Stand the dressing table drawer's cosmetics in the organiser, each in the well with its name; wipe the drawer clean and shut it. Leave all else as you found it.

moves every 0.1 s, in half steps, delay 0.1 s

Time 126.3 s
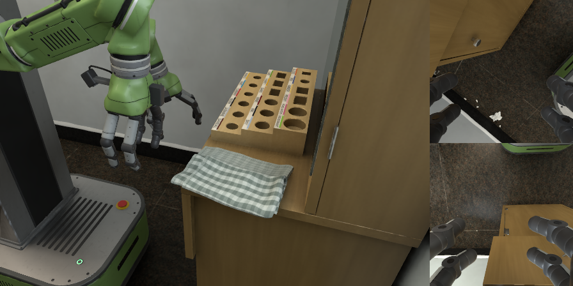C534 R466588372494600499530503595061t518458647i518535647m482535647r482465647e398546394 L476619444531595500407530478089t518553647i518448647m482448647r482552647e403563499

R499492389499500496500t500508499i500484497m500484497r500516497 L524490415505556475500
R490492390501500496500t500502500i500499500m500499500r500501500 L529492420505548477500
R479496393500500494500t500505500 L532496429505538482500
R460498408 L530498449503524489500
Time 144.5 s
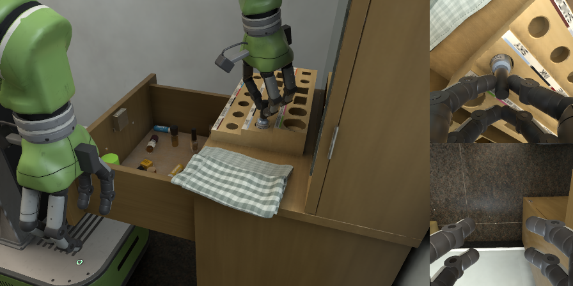C534 R454587333500600500530500595050t518467647i518533647m482533647r482467647e398545382 L527573393522597515453497588009t518512646i518487646m482495647r482506646e460519440

Lt500501500i500499500
Lt500502500i500499500m500499500r500501500
Lt500502500i500498500m500498500r500501500
Lt500504500i500496500m500496500r500504500
Lt500506500i500493500m500489500r500510500
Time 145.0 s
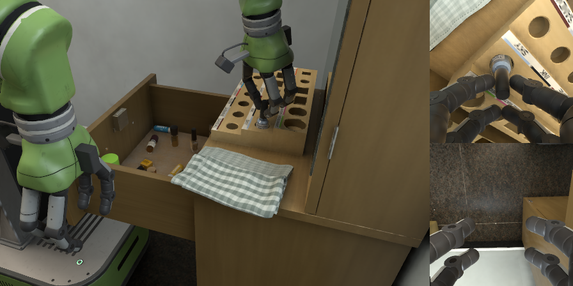C534 R454587332500600500530500595050t518467647i518533647m482533647r482467647e398545382 L527574393521597515453497588014t518515646i518485646m482493647r482508647e460519440

Lt500504500m500489500r500510500
Lt500501501i500498501
hold
Lt500499500
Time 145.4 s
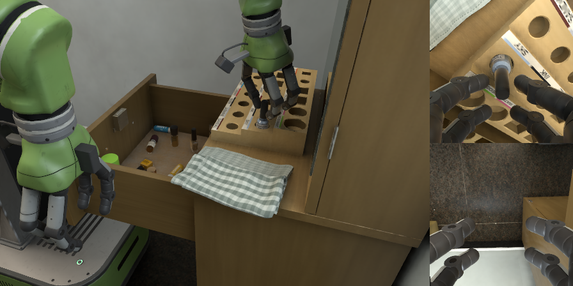C534 R454587333500600500530500595050t518467647i518533647m482533647r482467647e398545382 L527574393522597515453497588023t518519647i518480647m482482647r482518647e460519440

Li500501500
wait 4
L497498505
hold
hold
hold
L487478498t500504500i500496500m500496500r500505500
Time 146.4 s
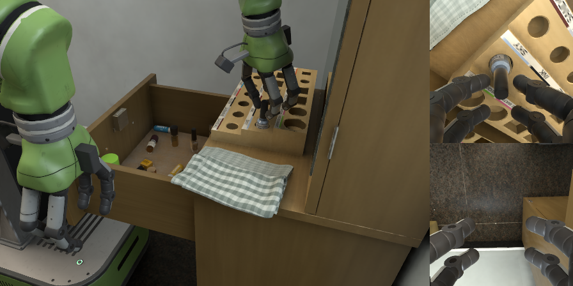C534 R454587333500600500530500595050t518467647i518533647m482533647r482467647e398545382 L527574393522597515453497588022t518519646i518481647m482481647r482519647e460520440

L472460498500498500500
L447458517498488501500r500504500
L426472546496478501500
L421500569496468499500
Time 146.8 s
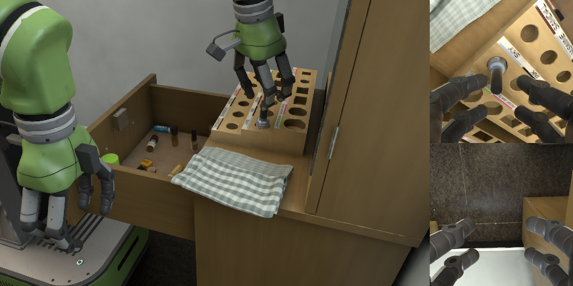C534 R454587332500600500530500595050t518467647i518533647m482533647r482467647e398545382 L522568394521597514450498587029t518523646i518477647m482478647r482523647e457522441

L425526580496462499500
L432548582498460501500
L435558581499460503500
L439564578499462503500
